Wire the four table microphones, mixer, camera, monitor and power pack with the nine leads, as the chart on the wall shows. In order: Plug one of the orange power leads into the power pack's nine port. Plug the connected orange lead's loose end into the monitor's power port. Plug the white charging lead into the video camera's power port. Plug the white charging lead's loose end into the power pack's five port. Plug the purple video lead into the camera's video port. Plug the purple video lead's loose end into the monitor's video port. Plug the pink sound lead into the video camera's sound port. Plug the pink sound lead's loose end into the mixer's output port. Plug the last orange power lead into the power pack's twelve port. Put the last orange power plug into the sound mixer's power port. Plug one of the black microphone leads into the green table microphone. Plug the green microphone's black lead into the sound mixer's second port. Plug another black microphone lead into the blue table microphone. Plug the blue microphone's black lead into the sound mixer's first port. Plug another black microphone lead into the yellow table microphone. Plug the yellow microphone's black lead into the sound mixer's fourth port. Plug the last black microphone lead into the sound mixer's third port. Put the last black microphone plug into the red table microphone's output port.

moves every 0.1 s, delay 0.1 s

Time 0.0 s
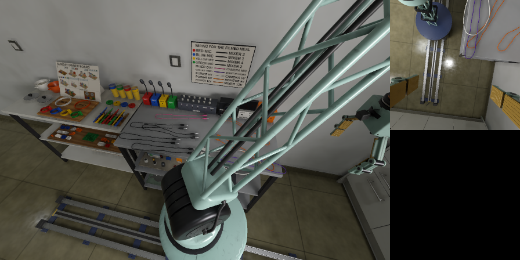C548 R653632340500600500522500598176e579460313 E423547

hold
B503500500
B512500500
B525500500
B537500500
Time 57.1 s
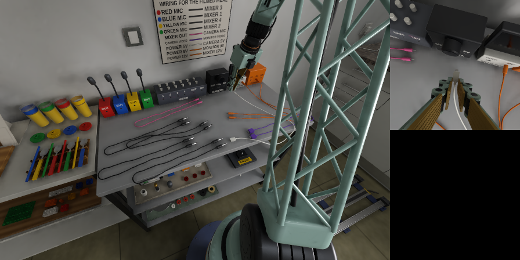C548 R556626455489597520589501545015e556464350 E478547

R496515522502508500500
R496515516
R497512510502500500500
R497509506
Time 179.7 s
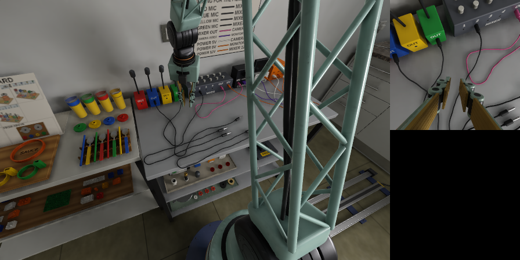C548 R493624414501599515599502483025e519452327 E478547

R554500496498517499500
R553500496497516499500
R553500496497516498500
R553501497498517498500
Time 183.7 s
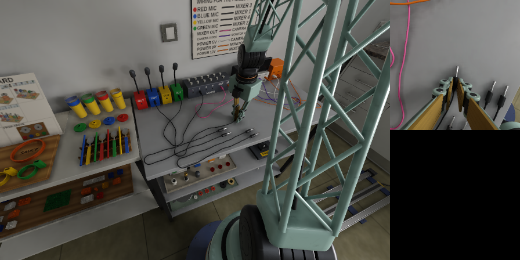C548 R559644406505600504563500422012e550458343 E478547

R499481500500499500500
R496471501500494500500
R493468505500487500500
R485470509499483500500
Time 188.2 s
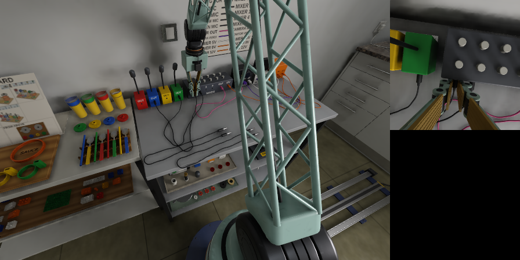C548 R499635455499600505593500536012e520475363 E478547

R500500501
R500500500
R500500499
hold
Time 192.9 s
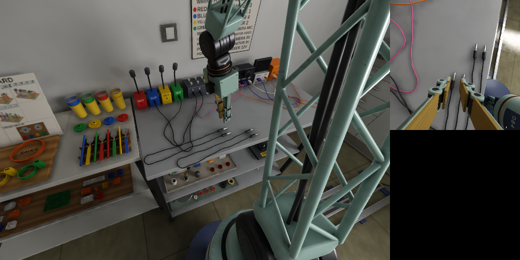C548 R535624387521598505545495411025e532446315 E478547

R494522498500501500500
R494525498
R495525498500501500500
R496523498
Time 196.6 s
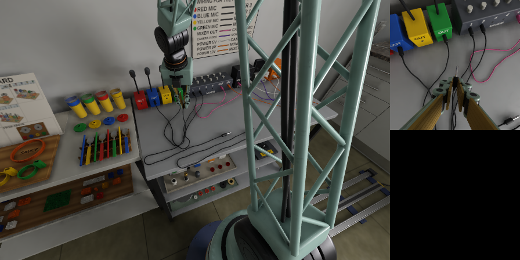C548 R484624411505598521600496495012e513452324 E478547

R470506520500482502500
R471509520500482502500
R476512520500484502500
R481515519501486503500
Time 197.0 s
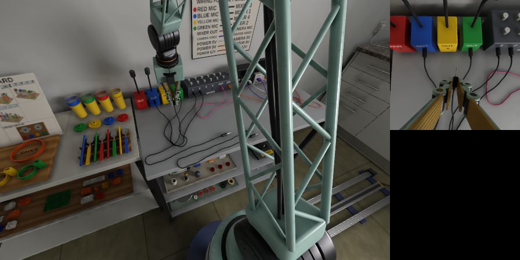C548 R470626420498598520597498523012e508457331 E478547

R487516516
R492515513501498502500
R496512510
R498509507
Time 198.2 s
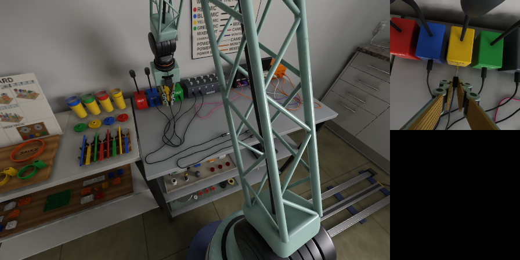C548 R463635430493598520594499535012e503465343 E478547

R496499509
R496500510
R496500510
R496500511
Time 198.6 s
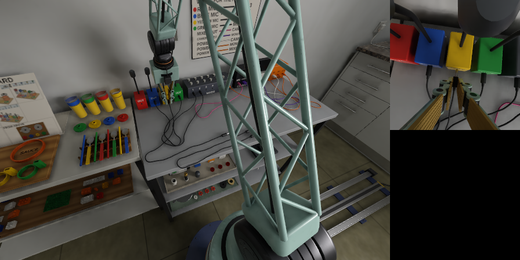C548 R461635434493598519594500535012e502466345 E478547

R496501511
R496500513
R495500514
R497500510502500501500
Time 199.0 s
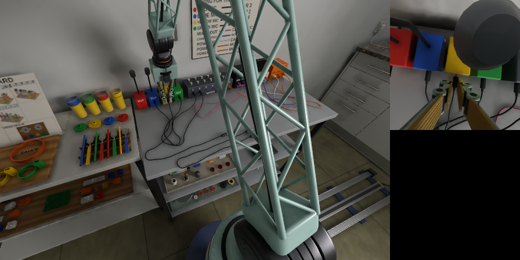C548 R460635438493598519594500535012e502468347 E478547

R498500506
hold
hold
R499500504
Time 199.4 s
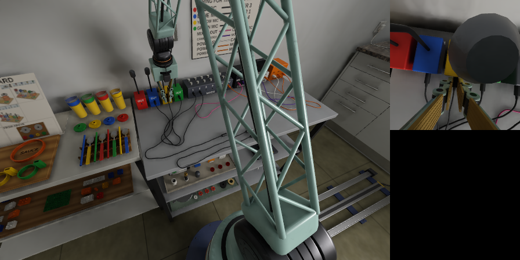C548 R459635439493598519594500535012e502468348 E478547

R499500502
R500500501
R500500500
R501500499
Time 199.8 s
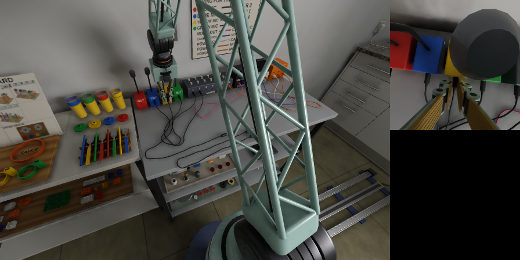C548 R459635439493598520594500535012e502468347 E478547

hold
hold
R501499499500500499513
hold
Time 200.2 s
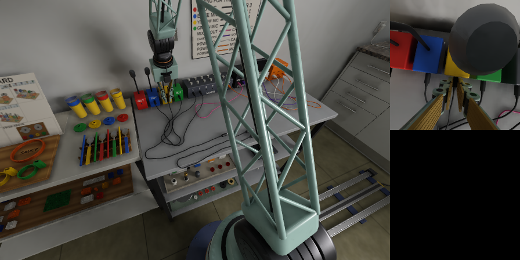C548 R460635438492598521594500535012e502468347 E478547

hold
hold
hold
hold
R501492497
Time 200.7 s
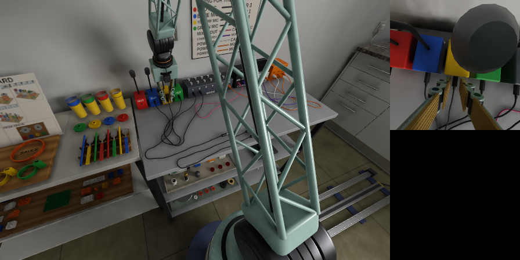C548 R460635438493598521593499536025e502467347 E478547

R502483492
R506477482
R511479474499502500500
R518485470498508500500
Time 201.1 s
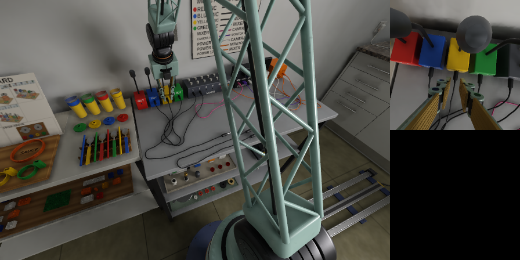C548 R462627433493598521594499535025e504463341 E478547

R523493471498515500500
R528499473497518499500
R532499474497519499500
R533500478497519499500
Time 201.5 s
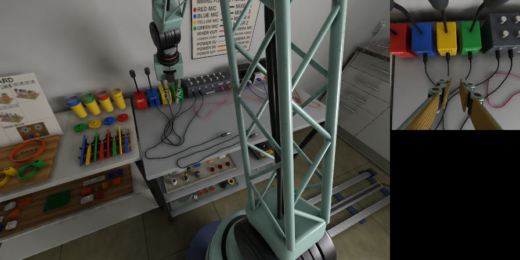C548 R472624420497598521599501514025e510456331 E478547

R534500478496518499500
R533500479496518499500
R534501479496519499500
R535501480497519499500
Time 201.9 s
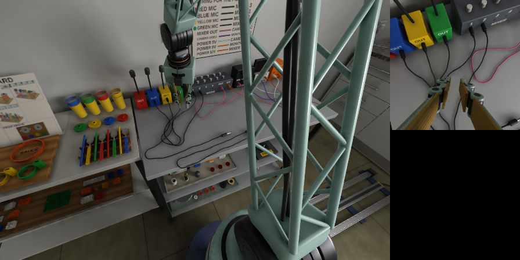C548 R487624411501598517599502485025e516452325 E478547

R535501480497518499500
R535500479497518499500
R534500480497519499500
R534500479497519499500
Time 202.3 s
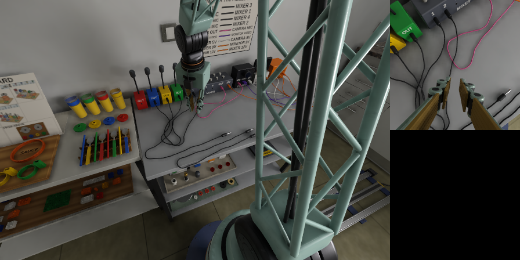C548 R502624401504599514591502459025e522449320 E478547

R534501479497518499500
R535501480497518500500
R535500480497519500500
R534501480497519500500
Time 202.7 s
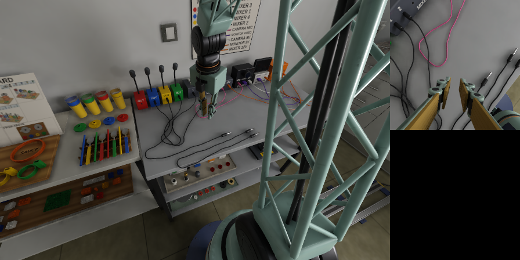C548 R517624392505599509576502435025e529446316 E478547

R534501479498519500500
R535500480498518500500
R533500481498517500500
R527500484498515499500
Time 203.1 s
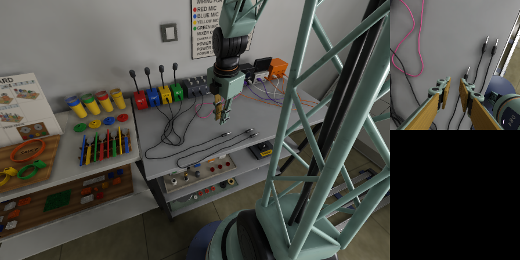C548 R532624383505600506555502416025e537444311 E478547

R520500487498511499500
R511501493498506499500
R504501498
hold
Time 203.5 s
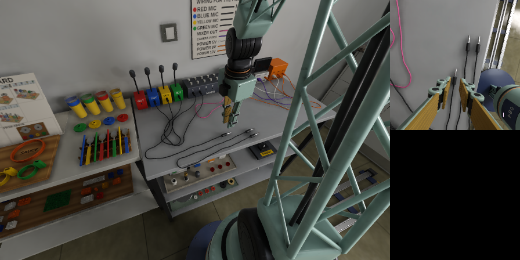C548 R540624379504600503543501410025e541443308 E478547

hold
R499507500
R497515499
R495522498
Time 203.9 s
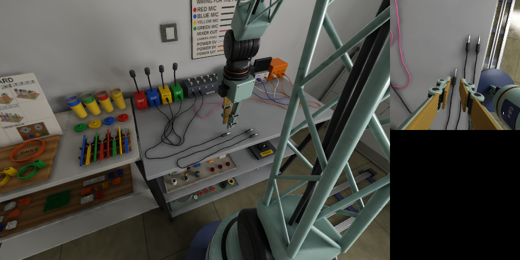C548 R539627379505600503543500410025e540444310 E478547

R494524497500499500500
R494525498
R495523498501499500500
R497519498
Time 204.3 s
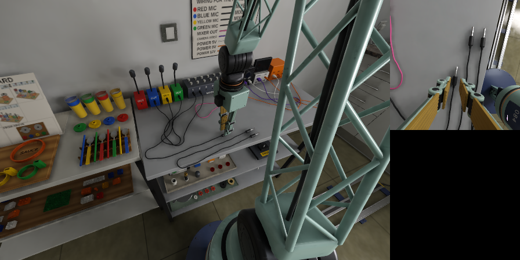C548 R537637378506600502544499410025e538448320 E478547

R499516499
R500512500
R500508500
hold
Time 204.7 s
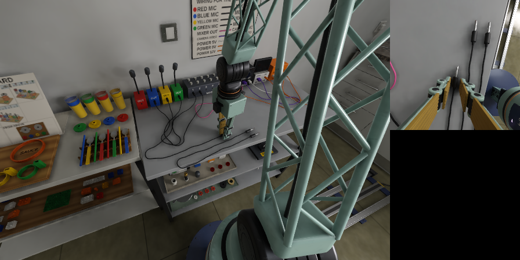C548 R536644377506600503544500410025e537451328 E478547

R500502500
hold
R500502500500500500490
R500502500500500500490
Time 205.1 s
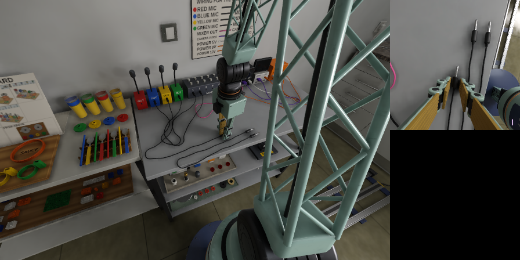C548 R536644377506600503544500410025e537451329 E478547

R500502500500500500490
R500501501500500500485
hold
hold
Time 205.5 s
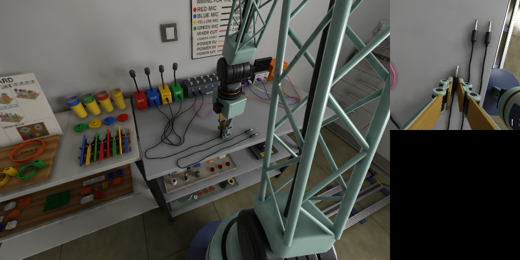C548 R536644377505600503544500410013e537451329 E478547

hold
hold
R500492500
R500482501500499500500
R500472502500494500500
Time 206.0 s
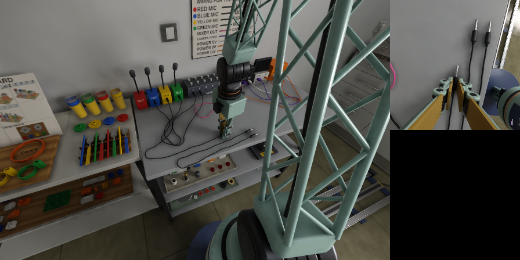C548 R536643377505600503544500410012e537451327 E478547

R500469507500488500500
R501471514500484499500
R501476523499483499500
R500482530499482500500
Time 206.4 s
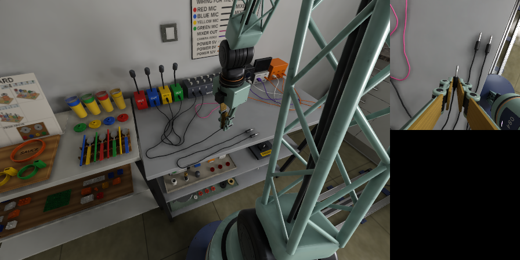C548 R536630381505600505558501419012e538446315 E478547

R500487533500482500500
R501494536501482500500
R501497536501482500500
R501499536501482500500
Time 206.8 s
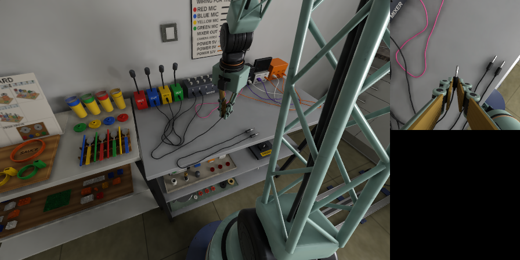C548 R537624394504600504578499437012e539447319 E478547

R500499536502482500500
R500500536502482500500
R501501536502482500500
R501501535501482500500
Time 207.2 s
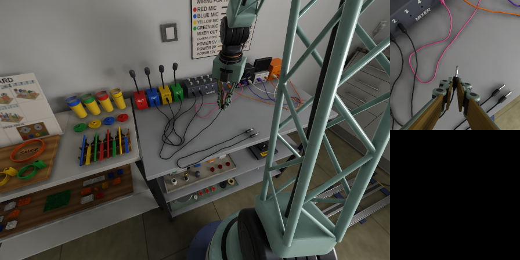C548 R537624410502600504592500462012e540451328 E478547

R500500535502482500500
R500500536502482500500
R501501536502482500500
R501503536502483500500
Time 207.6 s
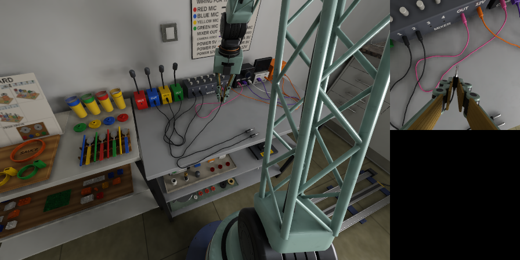C548 R537624426501600505599500489012e540456338 E478547

R500503535501483500500
R499506535502482500500
R498509533502482500500
R497512530502484500500
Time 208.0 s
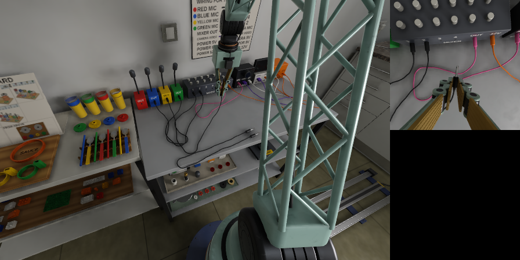C548 R537625441499600504599500517012e541463349 E478547

R496514527502487500500
R496516520502493500500
R496515514502498500500
R496512509
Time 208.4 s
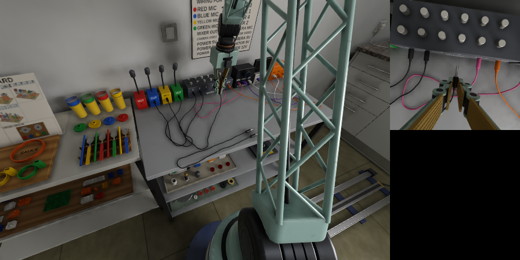C548 R536631453498600504594500535012e540470360 E478547

R497507506
R499504503
hold
hold
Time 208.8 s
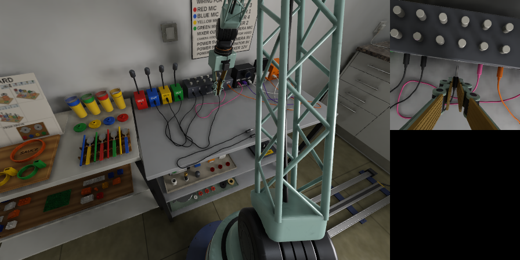C548 R534635456498600506594499535012e540473363 E478547

hold
hold
hold
R499500503
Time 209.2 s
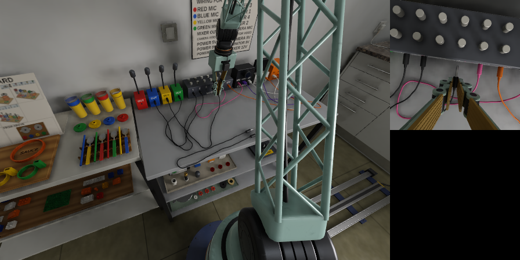C548 R534635456498600506594499535012e540472363 E478547

R497500507
R497500508
R497500507
R497500508
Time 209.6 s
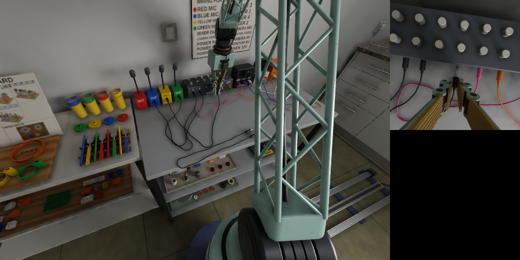C548 R533635459498600506594499535012e539474364 E478547

R497500509
R496500510
R497500510
R496500512
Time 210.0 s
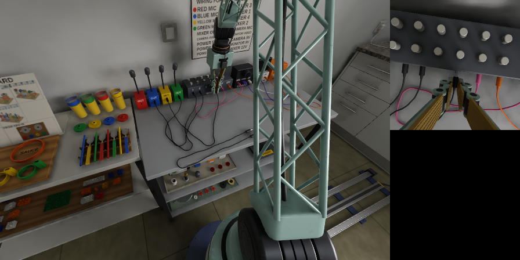C548 R532635462498600505593500535012e538476367 E478547

R496500511
R495500513
R495500514
hold
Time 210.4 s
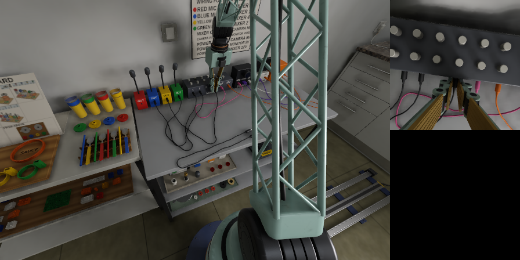C548 R531635466499600505594500535012e538478369 E478547

hold
R499500505
R499500503
R500500501
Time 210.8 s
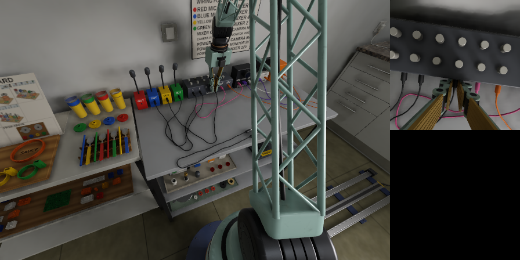C548 R531635466498600505594500535012e537478370 E478547

R500500500
hold
R500499499
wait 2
R500499499500500500513
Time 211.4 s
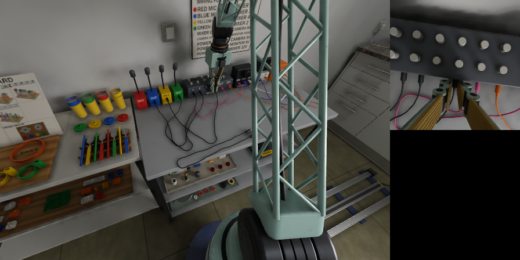C548 R531635466498600506594499535012e538478369 E478547

hold
hold
hold
hold
hold
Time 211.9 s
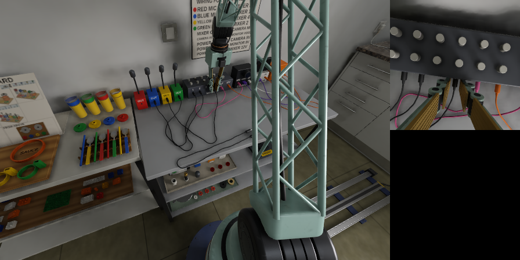C548 R531635466498600506594499535025e538477369 E478547

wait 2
R501492498
R502483495
R505476486
R509478477500501500500
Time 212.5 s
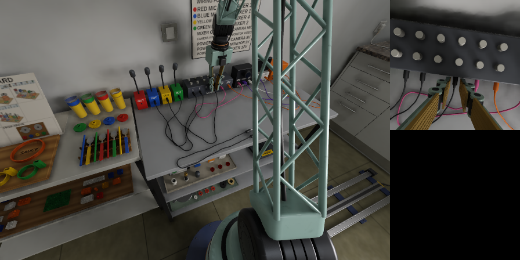C548 R531631465498600506594499535025e538475366 E478547

R512484471500507500500
R514492468499514500500
R515497468498517500500
R516498468499518500500
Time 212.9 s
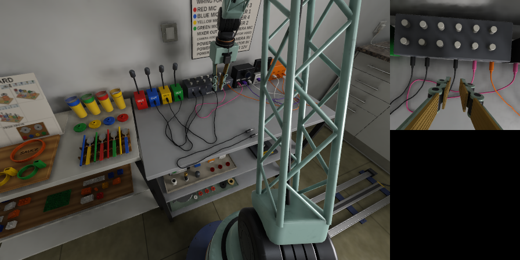C548 R536625453499600507597499525025e540466355 E478547

R516499469499518500500
R516499469498518500500
R516500470498518500500
R516500469498517500500
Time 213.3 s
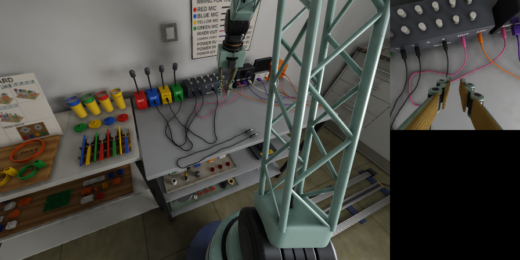C548 R543624439500600508600500498025e544460345 E478547

R516500469499517500500
R517500469499518499500
R517500469498518499500
R516500469498518499500
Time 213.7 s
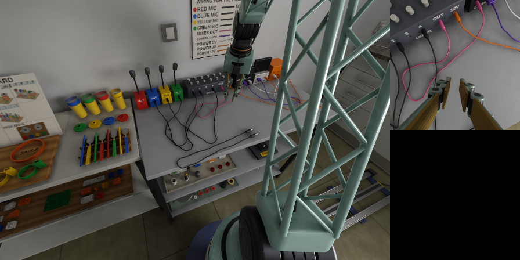C548 R550624425501600508596501471025e546455337 E478547

R517500470499517500500
R517500470499517500500
R517500469498518499500
R516500469498518499500
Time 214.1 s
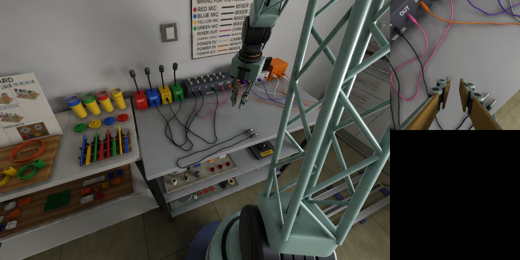C548 R557624412503600507584502446025e549451328 E478547

R517500469498517499500
R516500469499517500500
R516500470499518500500
R516500471498517499500
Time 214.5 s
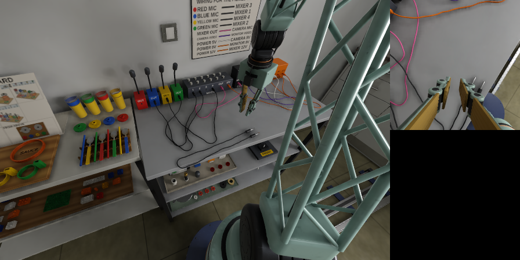C548 R565624398504600506566502425025e552448320 E478547

R514500475498514499500
R511500480498511499500
R506500489499506499500
R501500497499502499500
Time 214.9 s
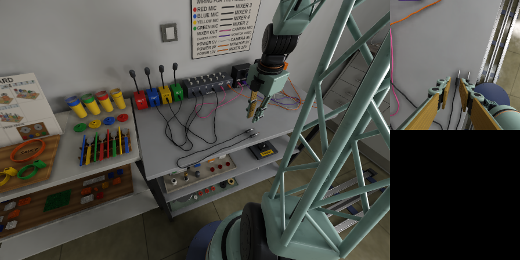C548 R571624387505600504548501412025e554445314 E478547

hold
hold
R499508499
R497515498
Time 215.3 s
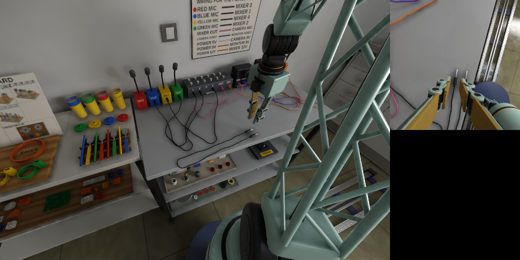C548 R571624386506600504546501411025e554445314 E478547

R495522497
R494524496
R495526498
R496523498
